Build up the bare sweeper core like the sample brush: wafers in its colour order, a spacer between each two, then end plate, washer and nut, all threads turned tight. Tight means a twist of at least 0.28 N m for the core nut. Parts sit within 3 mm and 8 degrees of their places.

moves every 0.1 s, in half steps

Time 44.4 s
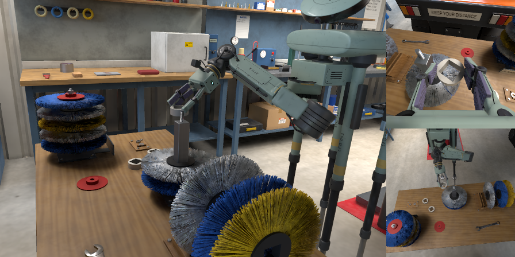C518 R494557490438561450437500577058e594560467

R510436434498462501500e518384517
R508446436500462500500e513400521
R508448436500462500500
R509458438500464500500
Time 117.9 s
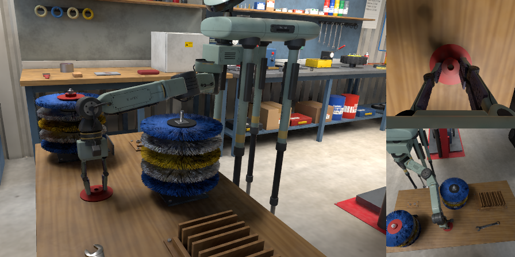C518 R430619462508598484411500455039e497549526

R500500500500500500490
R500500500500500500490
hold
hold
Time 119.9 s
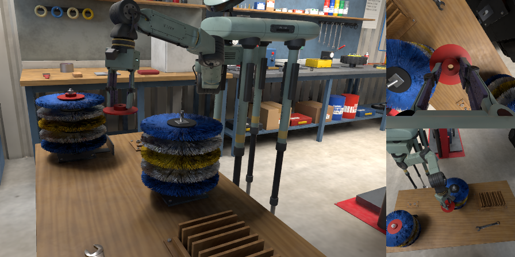C518 R453549465495598483403500525039e520518532

R570420506499538498500e535508497
R579436510499538498500e546510498
R590448510502540499500e557512500
R601472511502538499500e571518499
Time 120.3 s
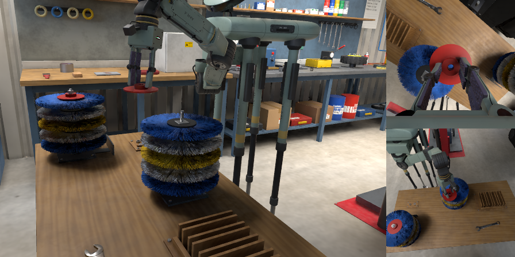C518 R469535467491598485414500551039e530520531

R609490512502538499500e589516508
R608512513500538500500e599520513
R595526513500538500500e592524516
R570548508502538499500e577524517
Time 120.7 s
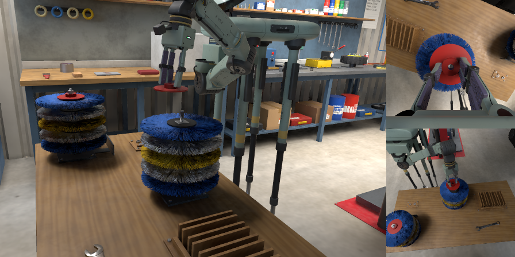C518 R490536469487598487431500572039e549524533

R544562506502534499500e561526513
R522566503502522499500e542530507
R507550502500510500500
R500528500
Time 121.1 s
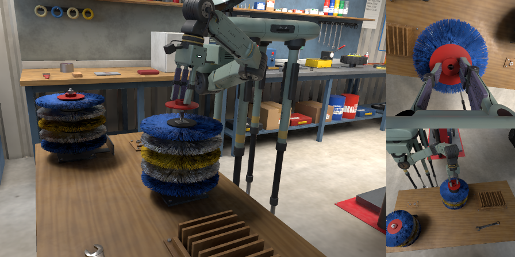C518 R496548470486598490444500583039e559530535

hold
hold
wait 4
R503500501
R504502501
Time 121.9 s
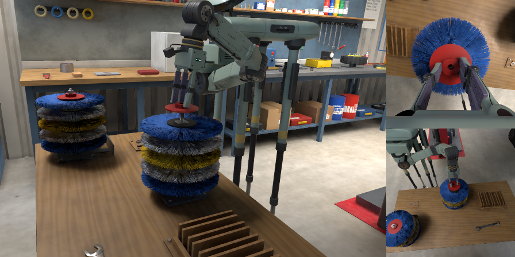C518 R496550470485598490445500583039e559531535

R504504501
hold
R500502500
R500504500
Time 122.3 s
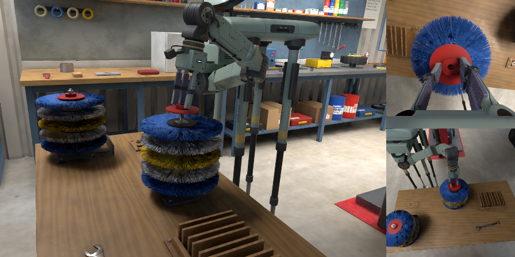C518 R497550469485598490444500583039e560531535

R500508500e506498504
R503510501e505496503
R501510502e506496504
R500510500e505498503
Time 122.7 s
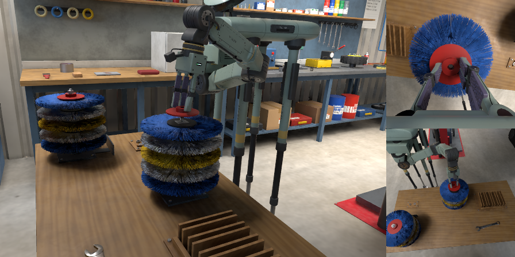C518 R497553470485598490444500583039e561531536

R500510500e503494501
R500508500e506498504
R500510500e505500503
R501508502e504502501
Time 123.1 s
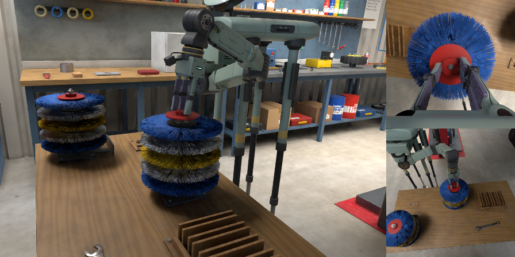C518 R496555469485598490444500583039e562531536

R501510502e504504501
R500510500
R500510500
R500510500
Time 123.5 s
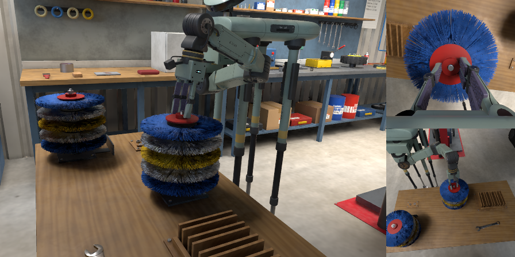C518 R496558469485598490444500583039e563532536

R500510500
R500510500
R500506500
hold
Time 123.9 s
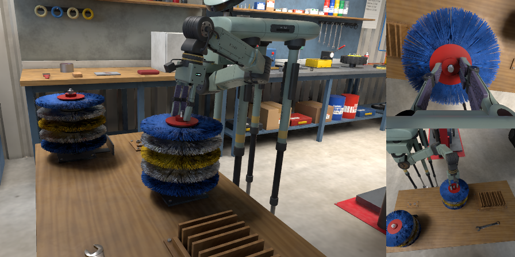C518 R496560469485598490444500583039e563533536

hold
R500498500
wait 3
R500500500500500500513
hold
hold
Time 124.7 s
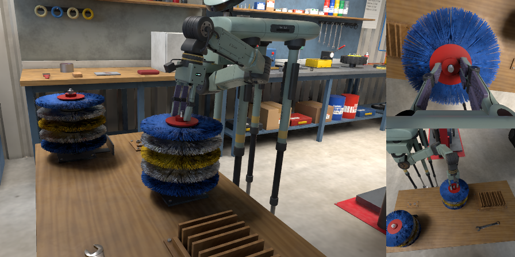C518 R496560469485598490444500583043e563533536

hold
hold
hold
R500496500
R502484499
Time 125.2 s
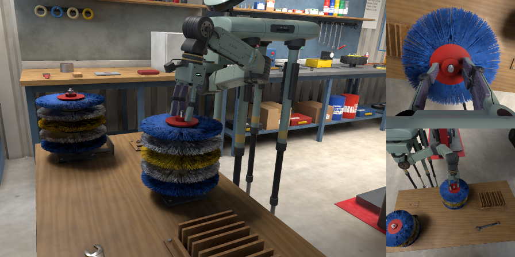C518 R496559469485598490444500583052e563533536

R502470499
R501460502
R499464503
R500476500
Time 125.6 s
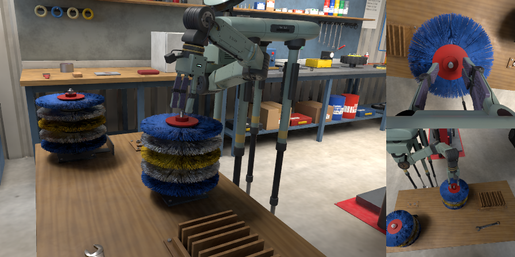C518 R497552470485598490445500583052e561529536

hold
hold
hold
R490484520501502497486
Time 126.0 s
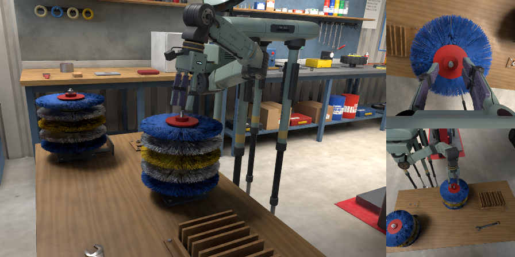C518 R497551470485598490445500583052e561529536

R478466543503502497500
R463456571503504495500
R453464587504506494500
R449482599504506494500
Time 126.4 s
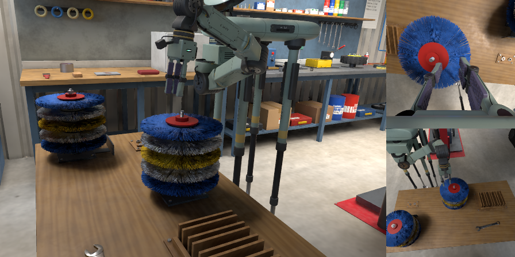C518 R489544485489599493447500585038e560524538

R446500604504506494500
R446520604504504494500
R447536602504504494500
R450548597505504496500
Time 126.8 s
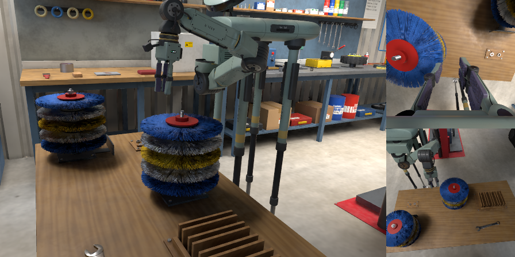C518 R478549506493600494450502587038e560522539

R451556594505504496500
R452562590505504496500
R452570590505504496500
R456574584
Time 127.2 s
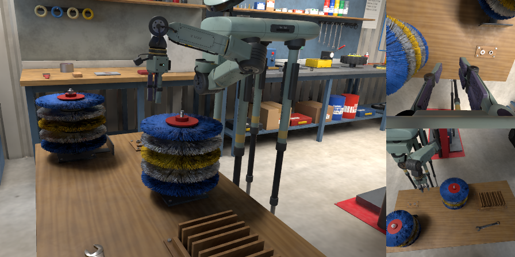C518 R469562524496600497452501588038e558523537

R458574582504502499500
R458578582504502499500
R457580580503504497500
R460582576
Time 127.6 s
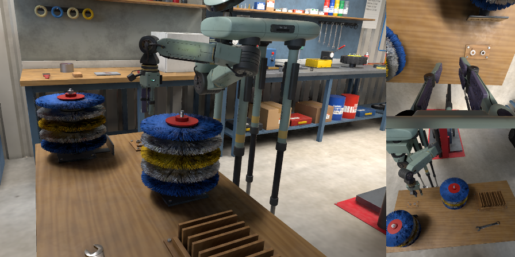C518 R460578541498600498454501589038e552526534

R462582576504502499500
R462582576504502499500
R463584573
R468586563502502499500
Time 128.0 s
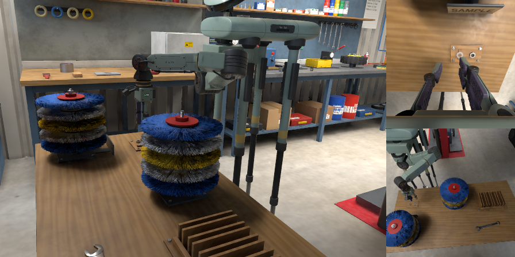C518 R453595556500600499455501589038e540528529

R475584551502502499500
R483572531
R490556516
R497530505
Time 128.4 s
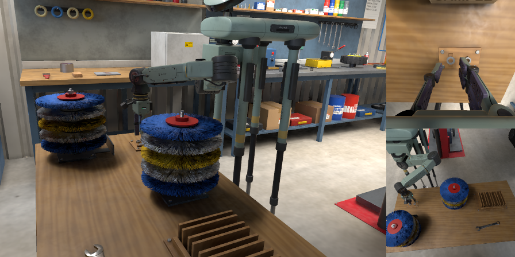C518 R450609562500600500456500590038e531533526

R501510502
hold
hold
hold
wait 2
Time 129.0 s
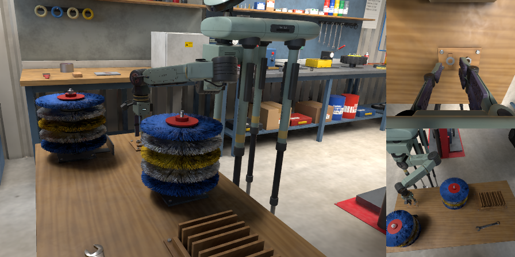C518 R450610562500600500456500590038e531534526

R499520498
R499540496
R499546498
R499536498
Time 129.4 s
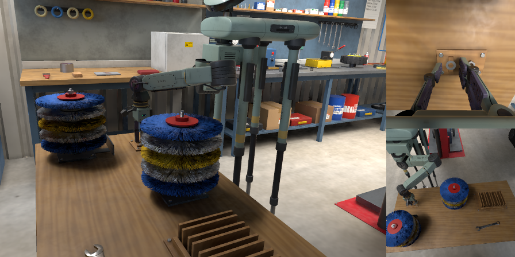C518 R450617562500600500456500590038e530537525

R500518500
hold
hold
R500500500500500500483
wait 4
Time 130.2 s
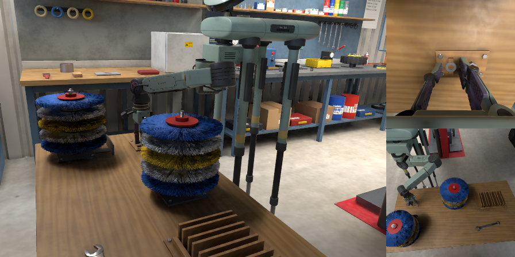C518 R450618562500600500456500590037e530538525

hold
hold
hold
R500494500
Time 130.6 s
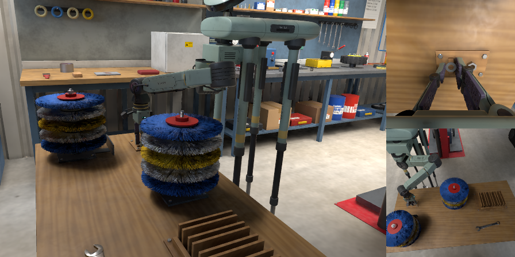C518 R450618562500600500456500590022e530538525

R499472498
R503446495500498500500
R510424480500494500500
R518414465500488500500
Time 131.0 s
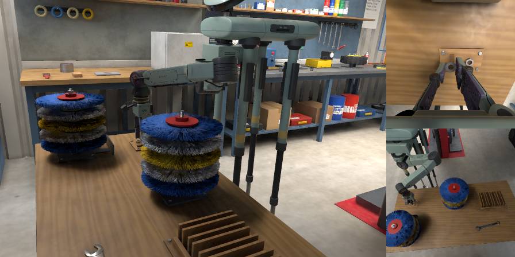C518 R450609560500600500454500589022e533533526

R525410449500484500500
R532412439502480499500e558474523
R535418434501478497500e553498514
R535420429499476498500e545514508
